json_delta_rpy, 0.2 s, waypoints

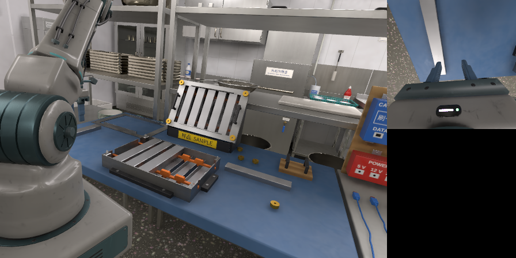R 379 486 921, 1 0 -100, 16 -99 0, 50. Base. Camera -63 -400 1221, 79 53 -32, 58 -81 11

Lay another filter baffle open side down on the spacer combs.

{"arm": {"position": {"x": -4.5, "y": 34.9, "z": -0.2}, "rotation": {"roll": 0.3, "pitch": 0.0, "yaw": 0.0}}}
